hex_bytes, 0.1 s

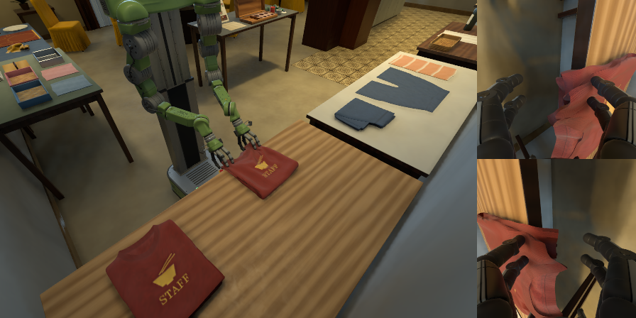R -91 911 859, 47 73 -49, -51 68 53, 84, tips 18 -53 146, 18 47 147, -18 47 147, -18 -53 146. L 57 913 993, 47 74 -48, 51 -67 -53, 99, tips 18 58 146, 18 -57 147, -18 -57 147, -18 58 147. Base. Camera 1694, -1 71 70, 100 2 0

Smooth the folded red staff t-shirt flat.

8027EF7EF8008008007A380083B7FD8007AC7FA8007AC7FA8008537FB7FD8117EE8008008007AE8007997FB8008977F48008967F48007717F4800800800
